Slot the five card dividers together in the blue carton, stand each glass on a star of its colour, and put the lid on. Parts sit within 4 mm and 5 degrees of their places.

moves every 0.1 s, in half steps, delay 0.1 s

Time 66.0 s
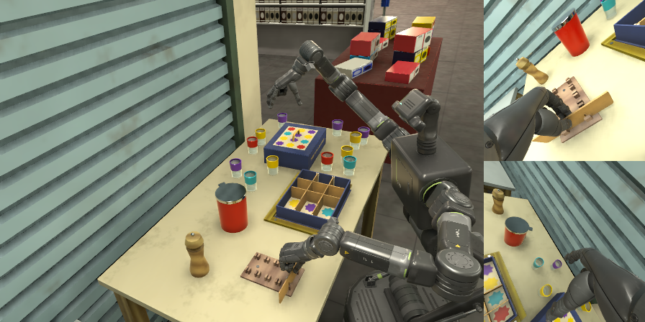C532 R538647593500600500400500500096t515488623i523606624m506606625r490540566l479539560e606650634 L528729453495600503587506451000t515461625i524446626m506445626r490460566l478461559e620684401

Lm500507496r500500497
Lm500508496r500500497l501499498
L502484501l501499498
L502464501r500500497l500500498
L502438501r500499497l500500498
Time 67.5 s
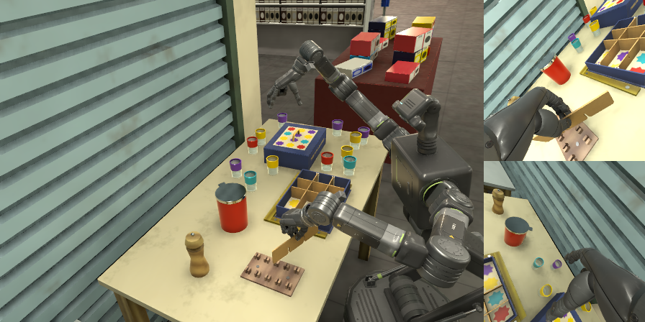C532 R538647593500600500400500500096t515488623i523606624m506606625r490540566l479539560e607649634 L534708470497600504561505421000t515459624i524446625m507446625r490458556l478458551e612677407

L527500581500540500500
L527500581500540500500e460496529
L527500581500540500500e457492535
L527498581500540500500e459492538
L526498580502540501500e457496542
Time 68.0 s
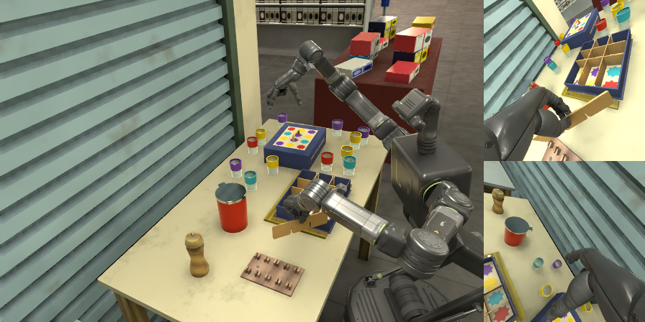C532 R538647593500600500400500500096t515488623i523606624m506606625r490540566l479539560e606650634 L541709492498600505528505404000t515459624i524446625m507446625r489458556l478458551e601676416

L526498580503540499500
L527500581501540498500
L527500581500540500500
L527498581500540500500
L526500580500540500500e457496565
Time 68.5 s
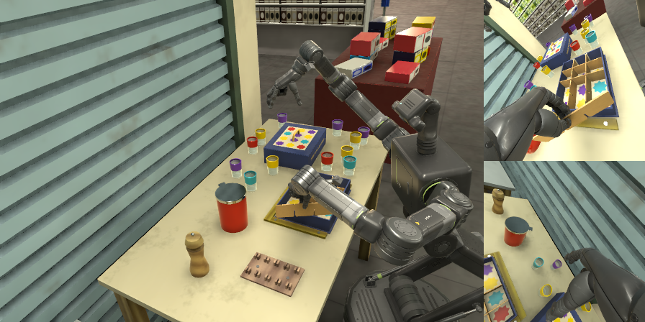C532 R538647593500600500400500500096t515488623i523606624m506606625r490540566l479539560e606649634 L546709509500600505497505400000t515459624i524446625m507446625r489458556l478458551e592676426

L527500581502542501500
L527502581502540501500
L528504584500540500500
L524510574500536500500
L518518554500528500500
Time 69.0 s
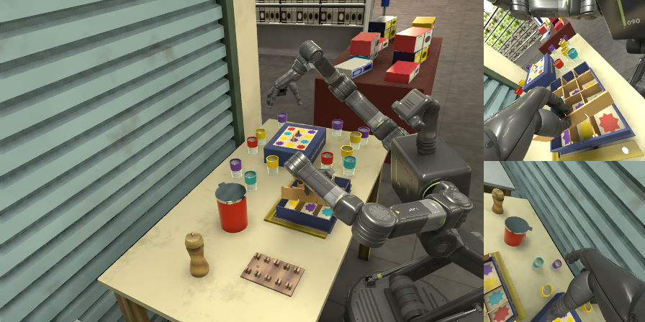C532 R538647593500600500400500500096t515488623i523606624m506606625r490540566l479539560e606650634 L553710531502600505460506408000t515459624i524446625m507446625r489458556l478458551e580677447

L512518526502516501500e488504530
L506508509e495502511
L504500498502502501500e498500503
L502500497
hold
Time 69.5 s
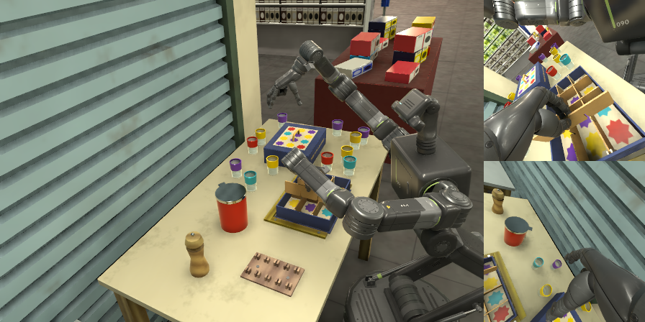C532 R538647593500600500400500500096t515488623i523606624m506606625r490540566l479539560e606650634 L555713537503600505451506413000t515459624i524446625m507446625r489458556l478458551e579678450

hold
hold
hold
L503500495
hold
hold
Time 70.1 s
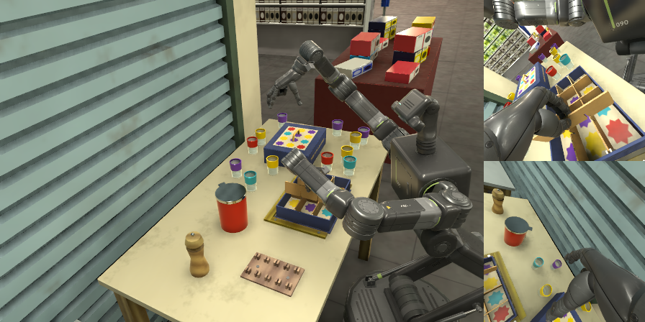C532 R538647594500600500400500500096t515488623i523606624m506606625r490540566l479539560e606650634 L555713537502600505451506413000t515459624i524446625m507446625r489458556l478458551e579678450

hold
L501508498500496500500
L499516497502494501500
L499520497
L502516497
L503514499
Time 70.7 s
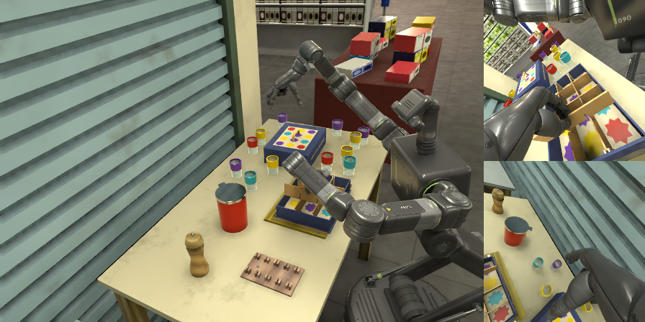C532 R538647594500600500400500500096t515488623i523606624m506606625r490540566l479539560e606650634 L554716536502600506453506412000t515459624i524446625m507446625r489458556l478458551e579680449

L503510499
L501506498
hold
hold
hold
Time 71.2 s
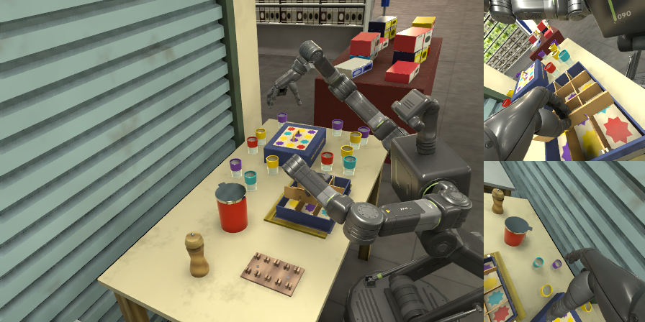C532 R538647594500600500400500500096t515488623i523606624m506606625r490540566l479539560e606650634 L554718536502600506453506412000t515459624i524446625m507446625r489458556l478458551e579682448

L504508498
L504518498
L502526497
L501526498501498498500e499510497
L501526498
L504526498500500500500
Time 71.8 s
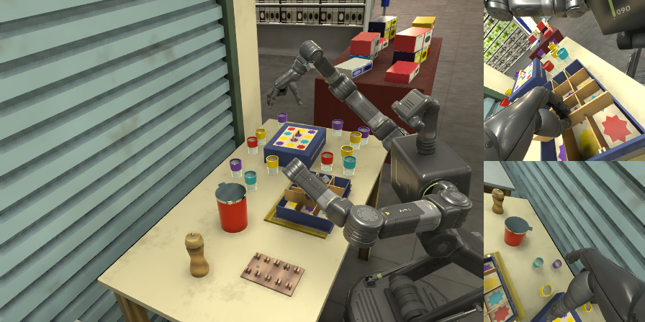C532 R538647594500600500400500500096t515488623i523606624m506606625r490540566l479539560e606650634 L554723536503600506454507412000t515459624i524446625m507446625r489458556l478458551e579684448

L504526498
L501524498
L501524498
L501520498t502487495i498507497m499506497
L504512498t501496499i499502499m500502499
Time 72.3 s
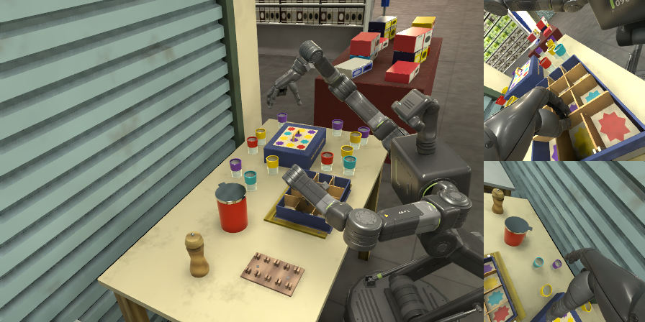C532 R538647594500600500400500500096t515488623i523606624m506606625r490540566l479539560e606650634 L554730536502600506453507412000t515459624i524446625m507446625r489458556l478458551e578687447

L502504497t500501500i500499500m500499500
L501498498t500501500i500499500m500499500
L501496498t500502500i500498500m500498500
L503494499t500502500i500498500m500498500
L503492499t500504500i500496500m500496500
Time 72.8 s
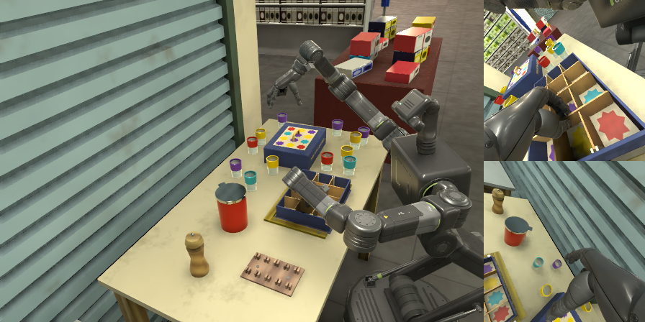C532 R538647594500600500400500500096t515488623i523606624m506606625r490540566l479539560e606650634 L554731536502600506453507412002t514461624i524444625m507444625r489458556l478458551e578688447

Lm500498500r500501502l500501501
Lr501503503l500500503
Lr500501506l501502505
Lm499500500r500501504l501501503
Lr500500503l501502504
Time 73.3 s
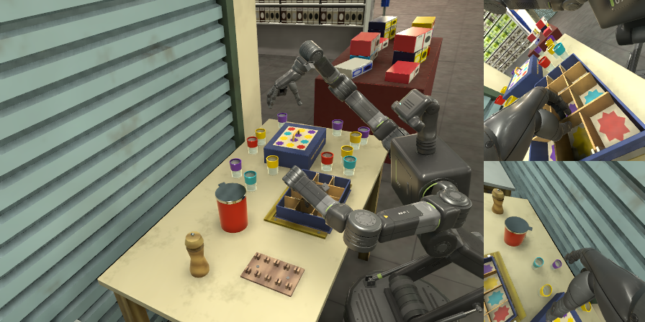C532 R538647594500600500400500500096t515488623i523606624m506606625r490540566l479539560e606650634 L555730536502600506454507412010t514465624i524441625m507441625r490460560l478459554e578687447

R495510497500498500500t500505501i500491501m500494500 L501484498r500500502
R481532493500496500500t500511501i500486501m500489500 L501460498r500500502e502476504
R466560490500494500500t500511501i501486500m500488500 L501432494r500500502l500500502
R451580488500490500500t500512500i501496500m500488500e483536513 L502416485r500500502
R443596486500488500500t500505500i500497500m500495500 L509418463r500500502
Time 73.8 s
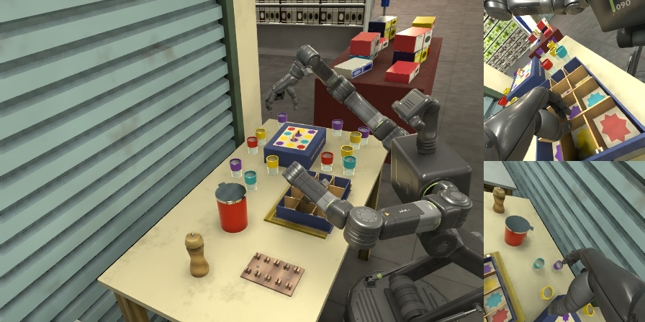C532 R534653593500600500400500498082t515498624i523592625m506596625r490540566l479539560e605653635 L554723536502600506453507412010t514465624i524441625m506441625r490460564l479461558e579684448

R441600484500488500500t500501500m501500500 L514430433
R442600483499488502500t500506500i500495500m500498500r500500499l500500499 L519448406e535478432
R442598483501488503500t500502500i500499500l500499500 L521464391497500501500
R441598484502488501500t500505500i500498500l500499500 L523472384
R440600486500490500500t500499500i500501500 L522478386496500500500
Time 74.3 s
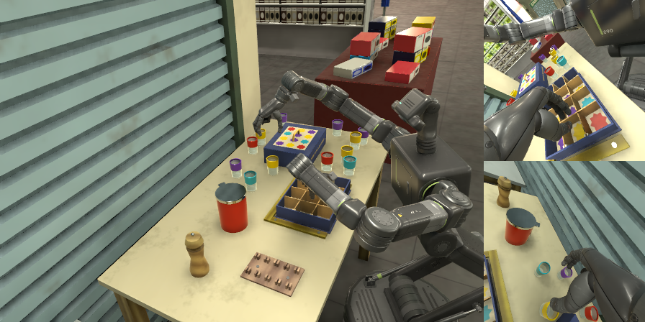C532 R518680589500600500401500486068t515506624i524588625m506589625r490540566l479539559e597666637 L558708517502600506454506412010t514465624i524440625m506441625r490460566l478461560e588678432

R439600485499490502500 L520480385e551500430
R441598484499490502500l500501500e468542483 L522480386497500501500
R445598487500490500500 L523478384497500501500
R446594488499490502500 L524476386494502501500
R455588489501492503500r500500501 L523478387
